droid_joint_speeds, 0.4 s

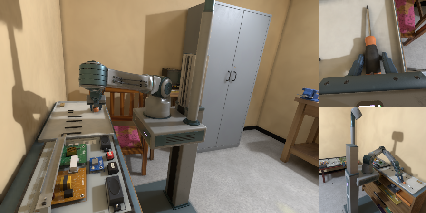R joints -30 78 -76 132 101 36 163, 372 -314 20, -1 -60 -80, -100 1 0, 43. Torso joints 528. Base. Camera 434 863 417, -39 -87 -30, -92 38 9

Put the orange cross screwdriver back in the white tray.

[-0.07, -0.17, -0.22, 0.04, -0.34, 0.04, 0.11, 0.47, 0.000, 0.000, 0.000, 0.000]
